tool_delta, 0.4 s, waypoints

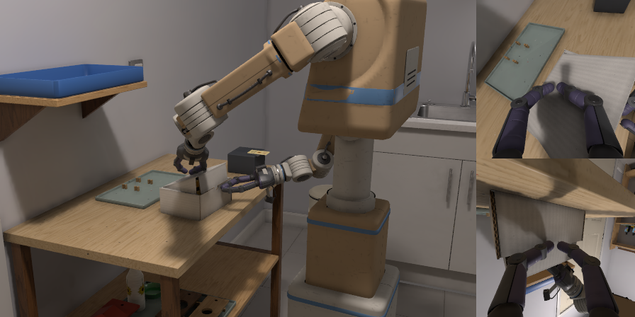R -35 501 1450, -96 21 -18, 19 0 -98, 4, tips 0 -11 146, 0 10 146. L -151 458 1484, -19 70 69, 98 18 9, 3, tips 0 10 146, 0 -10 146. Base. Camera 574, 0 27 96, 100 0 0

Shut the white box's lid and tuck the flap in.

R505498503500503500499t500499501i500500500 L484513508500500500507t500507502i500500500 B500500500
